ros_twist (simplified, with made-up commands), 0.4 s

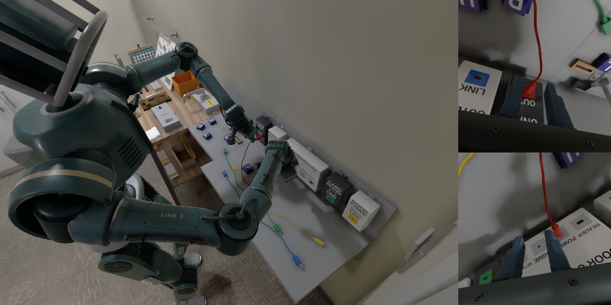R 587 -5 131, 32 24 -92, -8 97 22, 29. L 502 235 130, 31 28 -91, -53 84 8, 29. Base. Camera 331 -515 821, 7 70 -71, 97 -20 -11

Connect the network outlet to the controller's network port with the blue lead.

right_twist: {linear: {x: -0.049, y: -0.124, z: 0.000}, angular: {x: -0.09, y: 0.23, z: -0.69}}
right_gripper: {position: 0.029}
left_twist: {linear: {x: -0.060, y: -0.069, z: -0.003}, angular: {x: -0.20, y: 0.16, z: 0.65}}
left_gripper: {position: 0.029}
cmd_vel: {linear: {x: 0.000, y: 0.000}, angular: {z: 0.000}}
